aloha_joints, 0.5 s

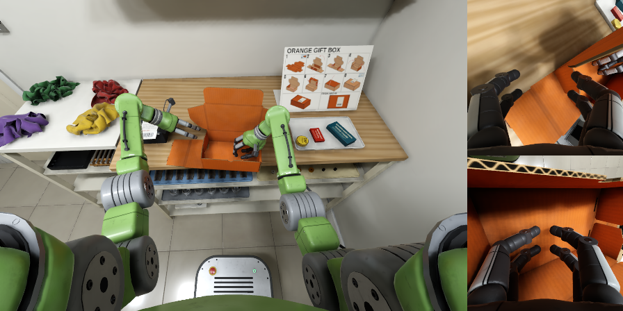R joints -6 7 45 53 70 -122 -31, 567 -28 903, 4 47 -88, 7 88 47, 14, tips 19 -15 146, 18 15 146, -18 16 146, -18 -16 147. L joints 16 13 59 27 76 -111 79, 646 197 962, 28 -59 -76, -62 -71 33, 82, tips 18 49 146, 18 -49 147, -18 -48 147, -18 49 146. Torso joints 734. Base. Head 0 56. Camera 102 2 1569, 56 0 -83, 0 -100 0
[0.287, 0.227, 1.037, 0.465, 1.330, -1.936, 1.375, 0.65, 0.018, 0.049, 0.146, 0.018, -0.049, 0.147, -0.018, -0.048, 0.147, -0.018, 0.049, 0.146, -0.105, 0.120, 0.791, 0.927, 1.224, -2.127, -0.547, 0.11, 0.019, -0.015, 0.146, 0.018, 0.015, 0.146, -0.018, 0.016, 0.146, -0.018, -0.016, 0.147, 0.734, 0.000, 0.000, 0.000, 0.001, 0.977]

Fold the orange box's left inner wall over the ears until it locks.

[0.248, 0.283, 0.958, 0.423, 1.221, -1.831, 1.450, 0.65, 0.018, 0.049, 0.146, 0.018, -0.049, 0.147, -0.018, -0.049, 0.146, -0.018, 0.049, 0.146, -0.102, 0.118, 0.775, 0.928, 1.212, -2.111, -0.566, 0.23, 0.018, -0.029, 0.150, 0.018, 0.016, 0.146, -0.018, 0.016, 0.146, -0.018, -0.023, 0.149, 0.734, 0.000, 0.000, 0.000, 0.001, 0.977]
